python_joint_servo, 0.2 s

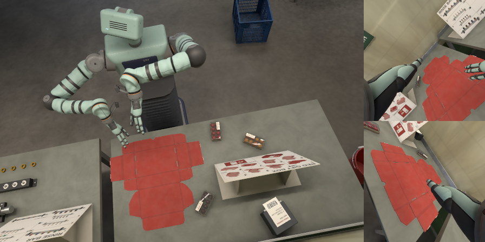R joints 55 72 -44 136 86 -92 83, 414 -185 953, -8 -3 -100, 93 34 -9, 26, tips 46 87 63, 22 121 81, 3 129 85. L joints 129 41 -85 108 116 -98 126, 441 -30 1134, 0 0 -100, -100 0 0, 24, tips 47 -87 63, 22 -118 84, 3 -128 86. Torso joints 233. Base. Camera 971 171 2096, -44 -1 -90, 16 98 -9
right.servo_j([0.958, 1.251, -0.772, 2.382, 1.502, -1.612, 1.441])
right.gripper.move(0.026)
right.move_thumb(0.046, 0.087, 0.063)
right.move_index(0.022, 0.121, 0.081)
right.move_middle(0.003, 0.129, 0.085)
left.servo_j([2.260, 0.716, -1.491, 1.890, 2.024, -1.712, 2.203])
left.gripper.move(0.024)
left.move_thumb(0.047, -0.087, 0.063)
left.move_index(0.022, -0.118, 0.084)
left.move_middle(0.003, -0.128, 0.086)
torso.move(0.233)
base.move(0.000, 0.000, 0.000)

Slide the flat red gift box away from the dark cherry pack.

right.servo_j([0.911, 1.208, -0.763, 2.280, 1.467, -1.511, 1.214])
right.gripper.move(0.025)
right.move_index(0.022, 0.121, 0.082)
left.servo_j([2.165, 0.758, -1.477, 1.941, 1.920, -1.660, 2.114])
left.move_index(0.023, -0.121, 0.081)
left.move_middle(0.003, -0.129, 0.085)
